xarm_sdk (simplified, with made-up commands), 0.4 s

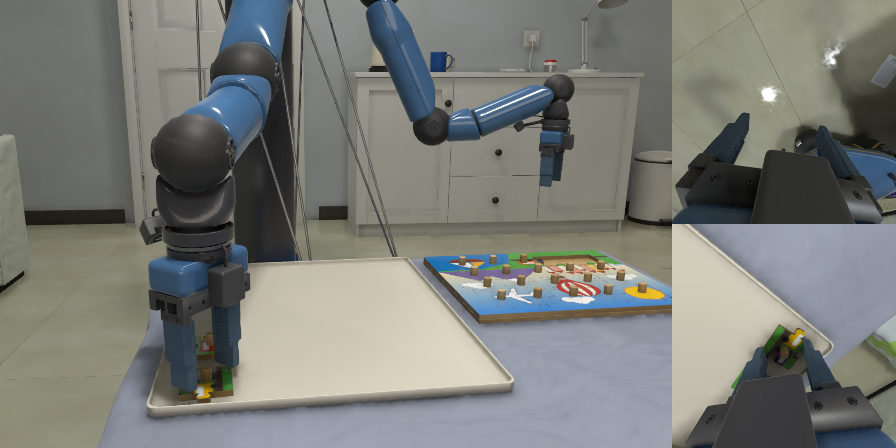R 389 -735 29, 0 0 -100, -2 -100 0, 52. L 473 427 72, 0 0 -100, 0 -100 0, 94. Base. Camera 811 -1152 322, -51 82 -24, 85 53 0
right.set_servo_cartesian([388.8, -734.9, 28.8, -179.8, 0.0, -1.0])
right.set_gripper_position(469)
left.set_servo_cartesian([473.1, 427.4, 72.4, -180.0, 0.0, 0.0])
left.set_gripper_position(850)
base.move(0.0, 0.0, 0.0)

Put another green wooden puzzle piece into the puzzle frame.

right.set_servo_cartesian([389.3, -734.5, 26.4, -180.2, -0.2, -1.0])
right.set_gripper_position(4)
left.set_servo_cartesian([473.1, 427.5, 72.4, -180.0, 0.0, 0.0])
base.move(0.1, 0.1, 0.0)
